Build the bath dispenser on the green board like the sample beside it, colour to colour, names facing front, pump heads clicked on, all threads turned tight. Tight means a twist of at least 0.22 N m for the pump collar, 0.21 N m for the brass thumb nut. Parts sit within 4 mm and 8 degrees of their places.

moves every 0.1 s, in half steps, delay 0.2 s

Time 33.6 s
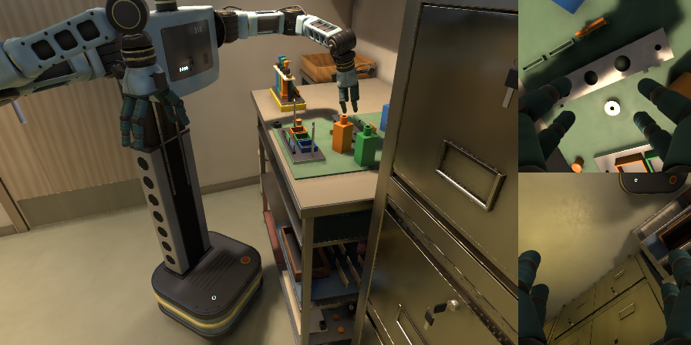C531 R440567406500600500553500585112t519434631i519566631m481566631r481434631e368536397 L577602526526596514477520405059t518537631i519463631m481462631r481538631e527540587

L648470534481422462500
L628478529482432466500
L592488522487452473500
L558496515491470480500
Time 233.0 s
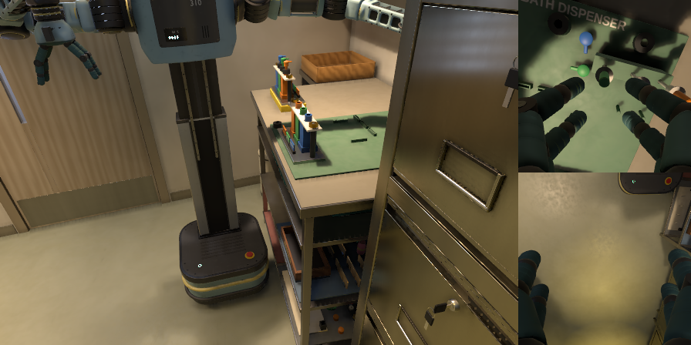C531 R369550465500600500597500522112t519434631i519566631m481566631r481434631e312519510 L620595508509599504539500408034t518525631i519475631m481475631r481526631e562525559

L493548502t500490497i500516495m500517495r500484495
L496540501t500496499i500506498m500507498r500494498
L499524501t500501501i500498501m500497501r500502501
L499510501
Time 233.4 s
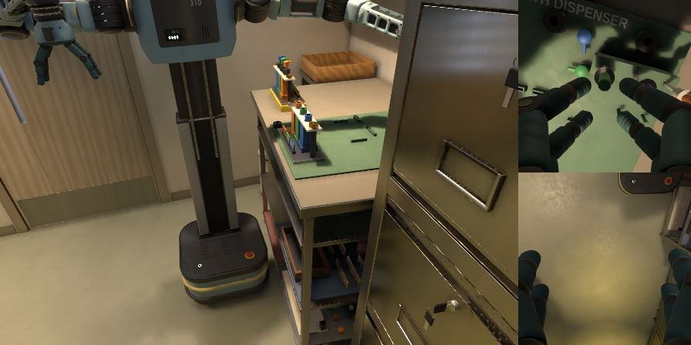C531 R369550465500600500597500522112t519434631i519566631m481566631r481434631e312519510 L619602508510599504539500408015t518517630i519485629m481486629r481515629e562527558

hold
hold
hold
hold
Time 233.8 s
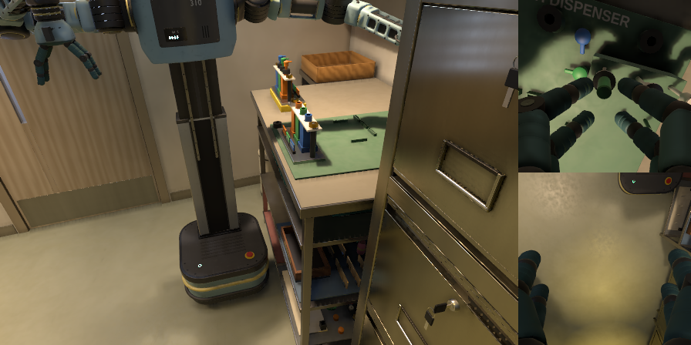C531 R369550465500600500597500522112t519434631i519566631m481566631r481434631e312519510 L619605508510599504539500408022t518520631i519481631m481481631r481519631e562527558

Lt500494500i500505500m500505500r500495500
hold
Lt500494500i500505500m500505500
Lt500494500i500505500m500505500r500495500
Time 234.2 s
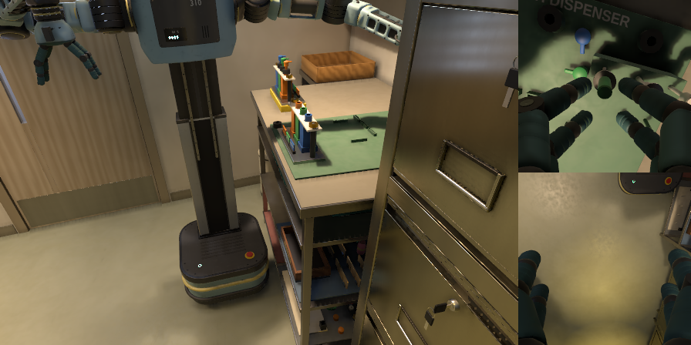C531 R369550465500600500597500522112t519434631i519566631m481566631r481434631e312519510 L619605508510599504539500408019t518518631i519482631m481482631r481518631e562527558

Lt500494500i500505500m500505500r500495500
Lt500494500i500505500m500505500r500495500
Lt500499499i500500499m500505500r500495500
Lt500500499i500500499m500505500r500495500
